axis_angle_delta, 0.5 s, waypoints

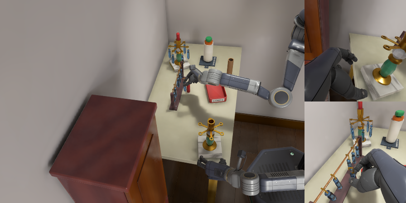R 608 -299 123, 64 -12 -76, -18 -98 0, 0, tips 15 35 124, 16 57 125, 6 44 69, -10 41 61, -22 40 55. L 548 156 72, -4 -77 -64, -99 12 -9, 76, tips 15 -1 125, 24 -92 126, 6 -92 125, -10 -40 66, -21 -39 60. Base. Camera 724 829 1215, 5 -68 -73, -99 5 -11

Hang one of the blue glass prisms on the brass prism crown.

right position: 0.2 2.5 1.5; rotation: 0.02 0.09 1.00 21.0; gripper: 0.0; thumb: 0.2 0.5 -0.1; index: 0.1 -0.5 -0.2; middle: 0.0 0.0 -0.1; ring: 0.0 0.0 0.0; little: 0.0 -0.1 0.1
left position: 0.0 0.0 0.0; gripper: 7.6; thumb: 0.0 0.0 0.0; index: 0.0 0.1 0.0; middle: 0.0 0.0 0.0; ring: 0.0 0.0 0.0; little: 0.0 0.0 0.0
base: 0.0 0.0 0.0
